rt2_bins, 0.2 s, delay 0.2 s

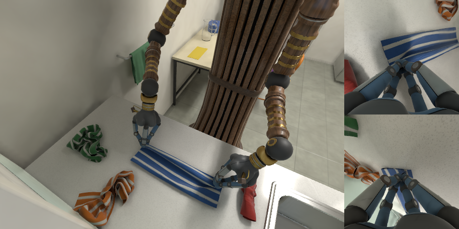R 641 -149 951, 47 21 -86, -61 78 -15, 0, tips 0 -11 182, 10 1 184, -2 7 182, -12 -5 182. L 593 239 950, 48 -41 -78, 48 -62 62, 0, tips 0 8 180, 10 -1 184, -5 -10 183, -13 2 184. Camera 936 250 1701, -53 -40 -75, -61 79 0

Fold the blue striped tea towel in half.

0 126 128 125 128 128 128 255 128 128 128 128 128 128 128 128 128 128 128 128 126 129 125 128 128 128 255 128 128 128 128 128 128 128 128 128 128 128 128
